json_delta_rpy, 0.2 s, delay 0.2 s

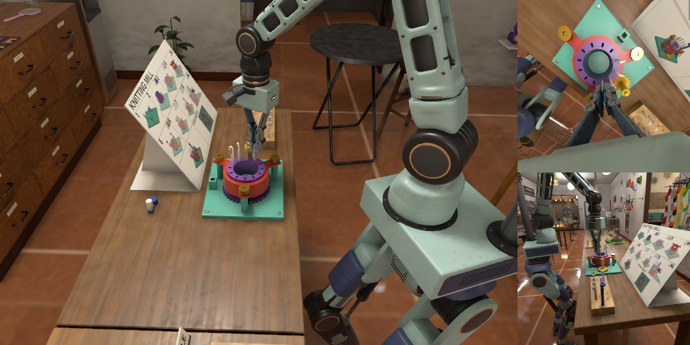R 284 -336 987, 0 0 -100, 64 -77 0, 2. Base. Camera 532 463 1573, -24 -74 -63, -95 30 0

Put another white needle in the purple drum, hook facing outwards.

{"arm": {"position": {"x": -0.4, "y": 0.2, "z": 0.0}, "grip": 0.04}}
